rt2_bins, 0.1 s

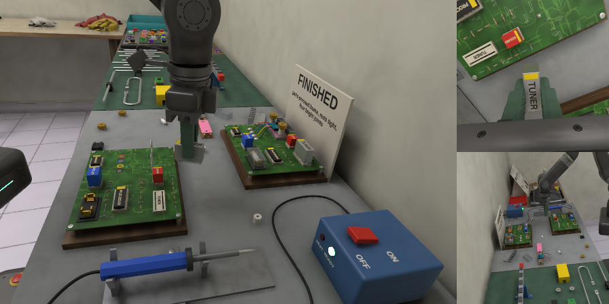R 509 112 99, 0 0 -100, 2 100 0, 17. Base. Camera 613 -329 361, -7 86 -51, 99 12 7

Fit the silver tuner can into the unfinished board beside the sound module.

0 125 120 129 128 128 97 255 128 128 128
